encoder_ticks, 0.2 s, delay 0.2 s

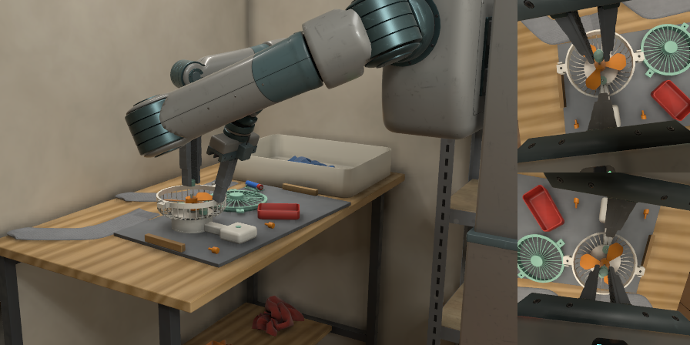R joints 79 6 -93 73 80 -83 -109, 650 44 132, 0 0 -100, 5 100 0, 21. L joints 64 25 -86 115 46 -92 84, 557 53 106, 33 -1 -94, -5 -100 0, 0. Torso joints 786. Base. Camera -400 1298 569, 54 -80 -25, -83 -56 0
2947,2118,990,2878,2963,1106,804,21,2771,2332,1072,3355,2571,1001,3007,0,786,0,0,2048

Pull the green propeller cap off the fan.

2962,2166,994,2802,2991,1114,678,0,2765,2330,1062,3334,2573,1020,2999,0,784,0,0,2048
